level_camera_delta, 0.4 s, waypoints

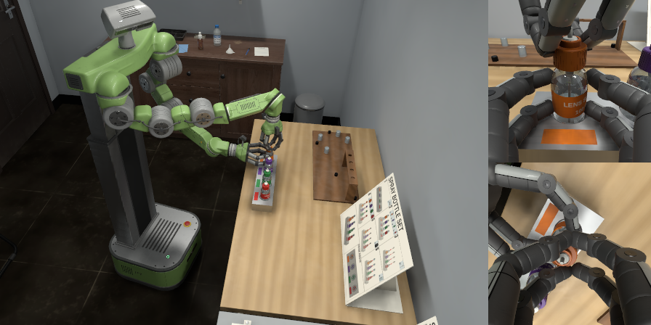R 144 1131 1450, 1 100 0, 90 -1 44, 0, tips 20 -2 143, 18 6 145, -18 9 146, -18 -5 145. L 131 1183 1448, 99 8 -12, -12 1 -99, 28, tips 19 22 145, 18 -22 145, -18 -22 146, -18 23 146. Base. Camera 1254, 1 65 76, 100 -2 0

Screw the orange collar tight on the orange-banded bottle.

R499504499500609501500t498495503i500498500m500498500r500498500 L501501501500500501486t500483494i500523491m500526489r500474489
